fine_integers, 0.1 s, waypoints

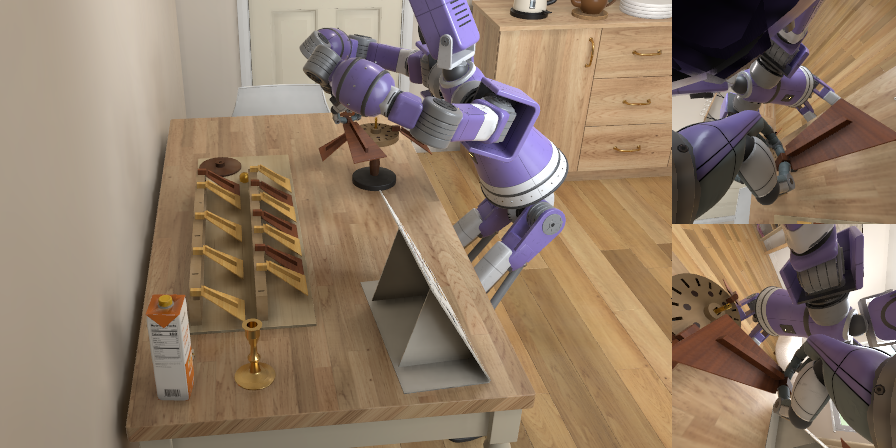R 346 -139 282, 9 56 -82, -97 24 5, 2, tips 18 34 106, 18 57 108, 7 45 63, -10 43 55. L 440 130 374, 10 -40 -91, 97 25 0, 2, tips 18 -34 107, 19 -56 108, 6 -45 62, -10 -43 55. Base. Camera 923 1904 1147, -22 -84 -50, -97 25 1
34571,-13875,28242,-16095,20981,5614,180,1773,3442,10627,1848,5696,10815,663,4547,6261,-1043,4345,5534,44017,12959,37432,17023,22066,-3660,191,1787,-3394,10692,1857,-5637,10812,636,-4532,6235,-1037,-4274,5527,0,0,0

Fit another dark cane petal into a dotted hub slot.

34581,-13981,28220,-16057,21004,5633,0,1958,5155,9716,2239,3902,9517,665,4555,6263,-1040,4306,5567,44059,12892,37475,17023,22067,-3647,0,1975,-5109,9774,2280,-3850,9421,640,-4456,6318,-1056,-4191,5600,-801,-3215,-256
